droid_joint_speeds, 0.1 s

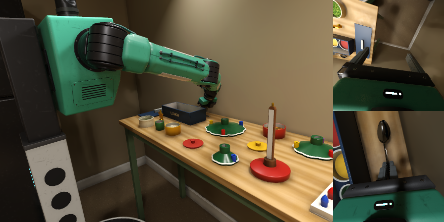R joints 73 7 -94 43 -73 54 -54, 760 18 15, 7 47 -88, 99 -16 0, 9. L joints 127 78 -116 104 100 -98 26, 497 498 330, 0 0 -100, 0 100 0, 110. Torso joints 687. Base. Camera -183 -828 393, 59 77 -27, 78 -63 -9

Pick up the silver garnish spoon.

[0.00, 0.00, 0.00, 0.00, 0.00, 0.00, 0.00, 1.00, 0.00, -0.01, 0.00, -0.01, 0.00, 0.00, 0.00, 0.00, -0.002, 0.000, 0.000, 0.00]
